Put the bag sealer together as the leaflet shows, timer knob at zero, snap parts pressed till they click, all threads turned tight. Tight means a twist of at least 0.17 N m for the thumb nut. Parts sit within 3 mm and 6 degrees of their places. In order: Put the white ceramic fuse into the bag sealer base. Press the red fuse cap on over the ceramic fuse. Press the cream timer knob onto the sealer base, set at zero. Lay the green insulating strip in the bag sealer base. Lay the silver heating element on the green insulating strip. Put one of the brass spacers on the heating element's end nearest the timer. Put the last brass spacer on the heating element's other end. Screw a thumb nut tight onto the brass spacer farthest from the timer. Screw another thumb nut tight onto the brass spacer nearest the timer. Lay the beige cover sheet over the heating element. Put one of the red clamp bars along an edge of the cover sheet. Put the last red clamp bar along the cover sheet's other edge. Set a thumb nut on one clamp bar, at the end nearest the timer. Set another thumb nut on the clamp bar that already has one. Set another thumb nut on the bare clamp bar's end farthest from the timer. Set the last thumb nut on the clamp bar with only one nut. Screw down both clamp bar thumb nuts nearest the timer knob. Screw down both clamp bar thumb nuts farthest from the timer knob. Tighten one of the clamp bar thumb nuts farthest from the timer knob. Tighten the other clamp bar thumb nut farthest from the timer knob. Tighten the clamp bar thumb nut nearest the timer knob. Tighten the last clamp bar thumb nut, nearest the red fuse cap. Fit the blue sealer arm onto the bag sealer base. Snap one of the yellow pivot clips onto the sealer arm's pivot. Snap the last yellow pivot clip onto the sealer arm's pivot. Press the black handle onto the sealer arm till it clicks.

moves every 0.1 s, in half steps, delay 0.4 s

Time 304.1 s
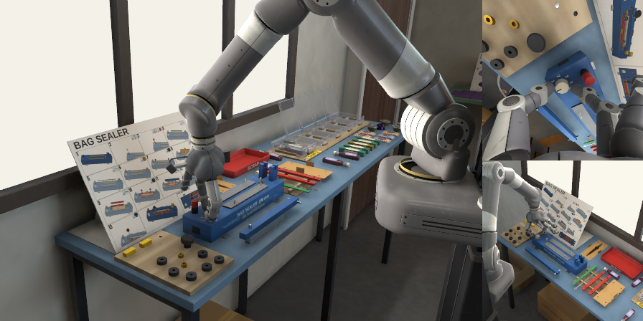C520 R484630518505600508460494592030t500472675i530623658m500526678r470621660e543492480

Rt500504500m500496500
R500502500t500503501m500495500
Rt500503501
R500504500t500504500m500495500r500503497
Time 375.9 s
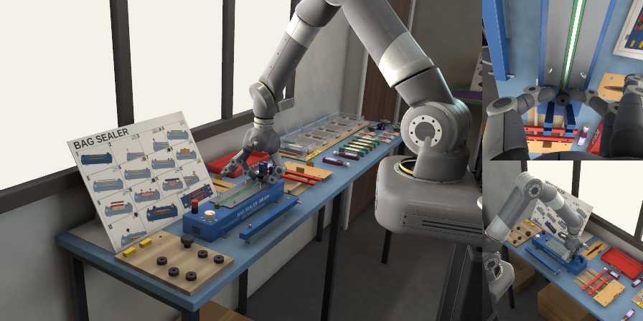C520 R519635579497600502411497546024t500475658i530615665m500522660r470612667e563489531

R483500522m500495498
R472500489i500502499m500498499r500502498
R476500466i500505496m500501500r500506495
R494498464501500502500
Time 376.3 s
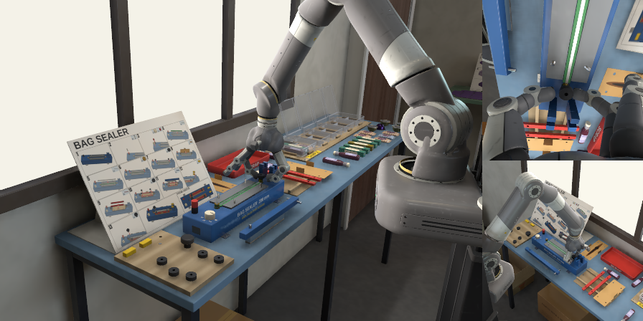C520 R522634583497600502411496546027t500475657i530615665m500525661r470612666e564489532

R516500480i500504496
R530500510i500504496r500503498
R526500533i500505496r500504498
R505500537m500497499r500504498
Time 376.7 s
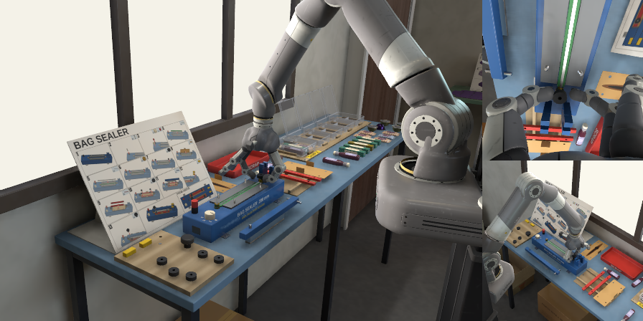C520 R518634580497600502411496546026t500473658i530617664m500522660r470616664e563490532

R482500521i500503497
R472500489i500504496r500500499
R476500466i500505496r500502498
R494500464i500503497
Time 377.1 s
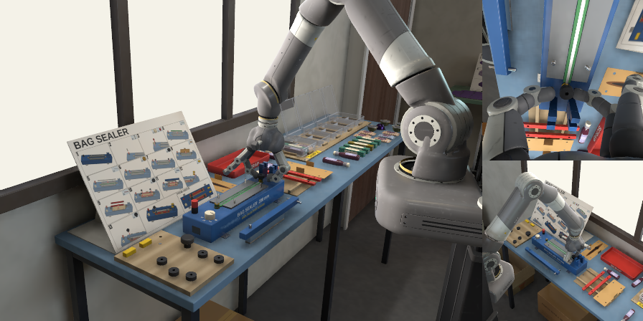C520 R522634583496600502411496546028t500475658i530618663m500526661r470622660e565489532

R516500480i500503497r500503498
R530500510i500505496r500503497
R524500534i500503497r500504496
R505500537r500503497
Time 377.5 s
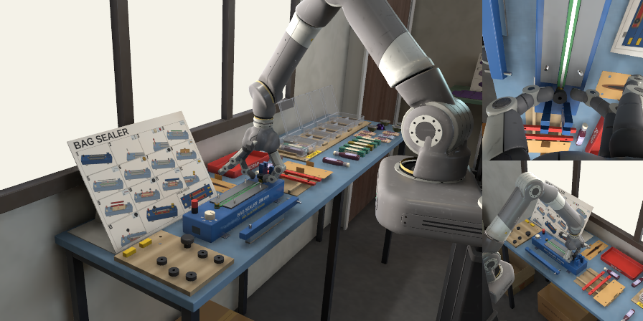C520 R518634580496600502411496546026t500473658i530620661m500523660r470620662e563490532

R482500521i500505496
R472500489i500505496
R476500466
R494500464i500505496
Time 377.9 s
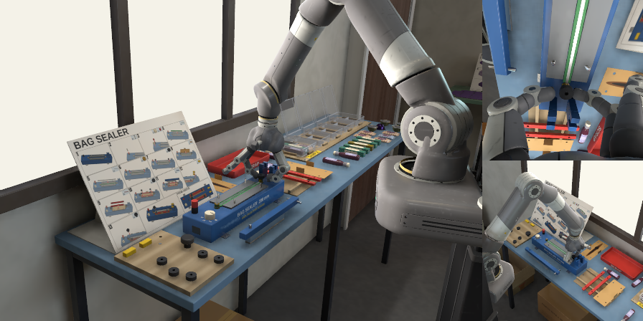C520 R522634583496600502411496546027t500475658i530619662m500526661r470623658e565489532

R516500480
R530500510
R524500534i500503497
R505500537
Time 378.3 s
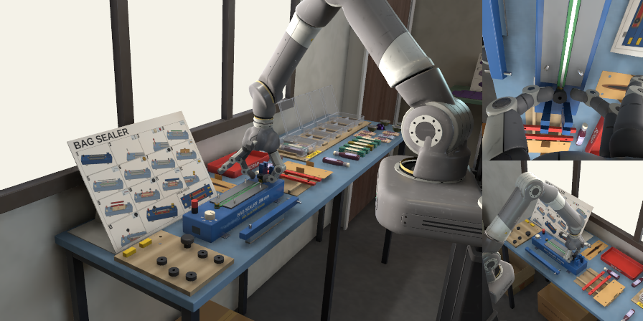C520 R518634580496600502411496546026t500473658i530622660m500523660r470624657e563490532

R482500521
R472500489
R476500466
R494500464
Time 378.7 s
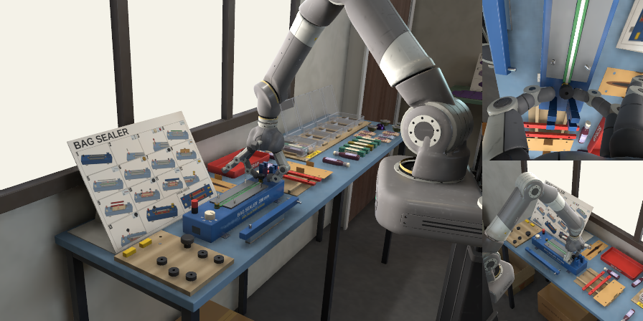C520 R522634584496600502411496546026t500475658i530623659m500524661r470624657e565490533

R515500479
R530500510
R526500533
R504500536
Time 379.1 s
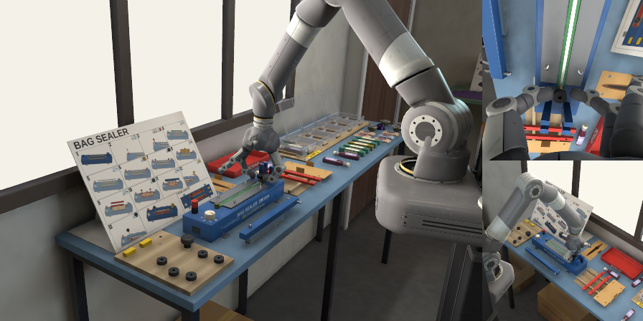C520 R518634580496600502411496546026t500473658i530622659m500523660r470624657e563490532

R482500521
R472500489
R476500466
R494500464
